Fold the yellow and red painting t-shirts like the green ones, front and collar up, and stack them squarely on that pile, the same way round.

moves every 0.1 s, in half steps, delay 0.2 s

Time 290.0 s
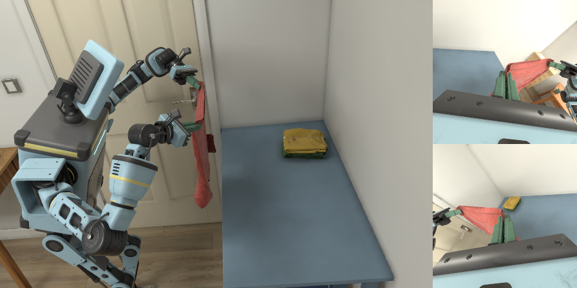C535 R466661509566535567559531425002e400692423 L467661581565535433441469426002e389677672

R502546500e519564508 L502546500e527580493
R498548500e517562508 L500548500e523576494
R498540500e515556508 L498540500e521568494
R498530500e513544505 L498530500e519554494
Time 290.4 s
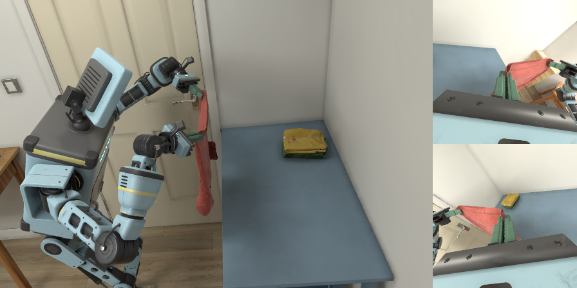C535 R468673509565536567558532425002e404706426 L468672581565536433441468426002e395693671

R498534500e513546505 L498536500e517556494
R498538500e513550507 L498538500e517558494
R498536500e512546505 L500534500e517556492
R498534500e510544505 L498534500e517556492
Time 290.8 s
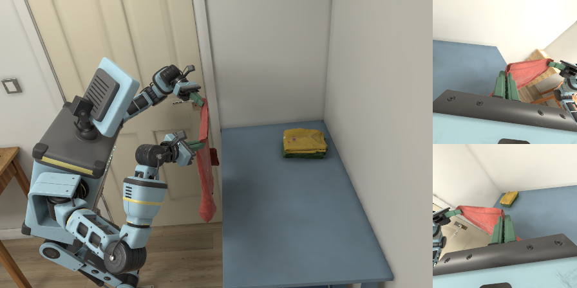C535 R467681509565536567559532425002e407717427 L467681581565536433441468426002e399707670

R498532500e510542505 L498534500e513552493
R500532500e510540505 L500532500e513548493
R498536500e510544505 L498534500500500498500e515554492
R498532500500500498500e511544507 L498532500e517556488
